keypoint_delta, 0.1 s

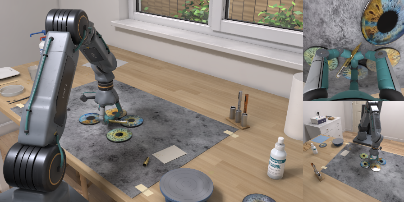R -183 651 1200, 1 100 0, 32 0 95, 6, tips 0 -14 131, 6 6 130, -7 7 130. Camera 665, -1 42 91, 100 1 0

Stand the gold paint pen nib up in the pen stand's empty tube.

R504471503518500501509500491t500508494i492492491m507493493
